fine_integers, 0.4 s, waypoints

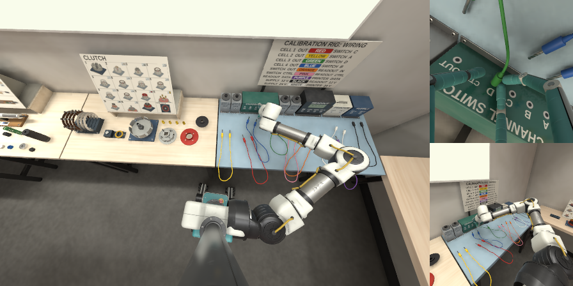R 719 -243 61, 55 -5 -83, -6 99 -10, 22, tips 0 -35 199, 7 4 199, -8 4 199. Base. Camera 111 0 926, 36 5 -93, 13 -99 0
71875,-24283,6121,-1181,25545,-1035,2224,0,-3543,19917,730,433,19930,-767,400,19942,0,0,0

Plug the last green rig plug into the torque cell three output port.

66908,-31638,7772,-3783,25525,428,2279,0,-3537,19921,761,448,19941,-791,426,19953,11,-10,2
